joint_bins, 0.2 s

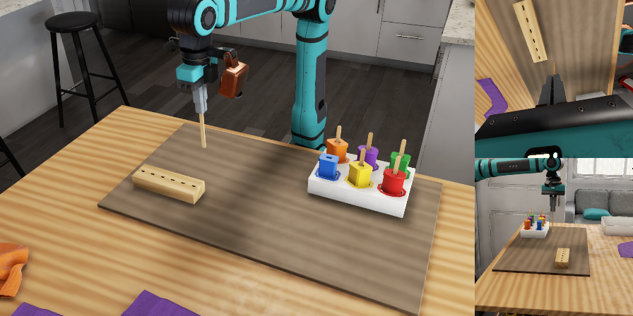R joints -2 -3 86 0 97 -100, 614 18 1121, 0 0 -100, -98 -21 0, 2. Camera 1287 686 1652, -62 -52 -59, -62 78 -4

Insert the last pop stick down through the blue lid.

112 122 131 128 131 144 1
